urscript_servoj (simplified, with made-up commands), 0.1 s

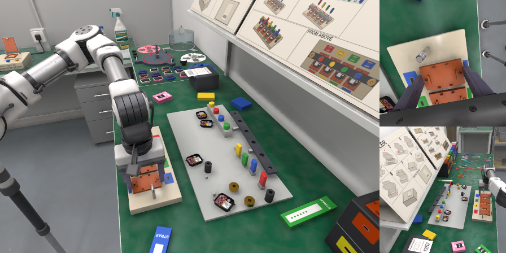R joints -41 105 89 125 77 83 7, 603 -145 34, 0 2 -100, -100 0 0, 73. Torso joints 572. Base. Camera 601 -566 506, 23 77 -59, 95 -30 -2
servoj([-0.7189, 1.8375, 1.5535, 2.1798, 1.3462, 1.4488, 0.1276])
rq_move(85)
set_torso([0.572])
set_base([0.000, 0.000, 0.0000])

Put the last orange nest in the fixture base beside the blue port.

servoj([-0.7165, 1.8307, 1.5696, 2.1836, 1.3609, 1.4389, 0.1238])
rq_move(50)
set_base([0.000, 0.000, -0.0001])
